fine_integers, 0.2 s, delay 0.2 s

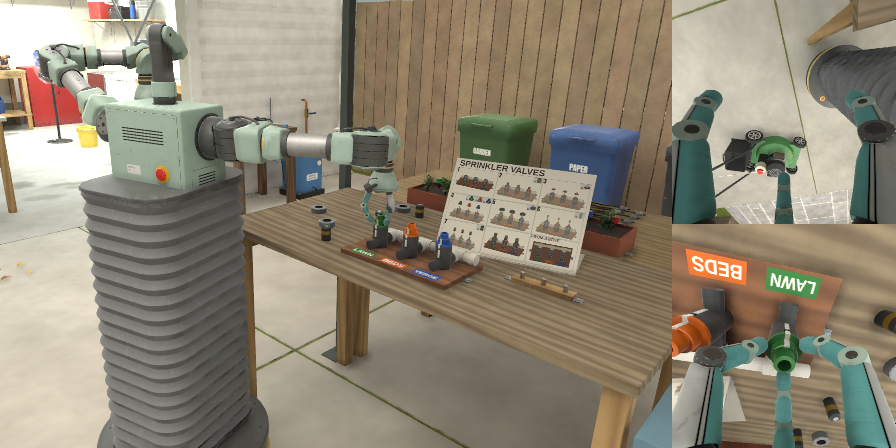R 380 -503 108, 0 0 -100, 57 82 0, 42, tips 0 -30 146, 25 14 146, -25 14 146. L 333 385 313, 0 0 -100, 0 -100 0, 142, tips 0 82 147, 71 -41 147, -71 -41 147. Base. Camera -1131 -1144 644, 84 44 -32, 47 -88 2
38008,-50339,10792,-9439,-29939,-55,4231,0,-2981,14626,2542,1380,14606,-2521,1378,14631,33333,38481,31334,31406,4,-31,14210,0,8200,14657,7109,-4105,14653,-7109,-4103,14653,0,0,0

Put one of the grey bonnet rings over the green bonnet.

39256,-47807,15395,-4002,-31133,-69,7575,0,-4591,14696,3998,2287,14678,-3971,2268,14705,33324,38497,31335,31405,3,-23,14210,0,8202,14656,7110,-4106,14652,-7110,-4104,14652,-4,-11,-1
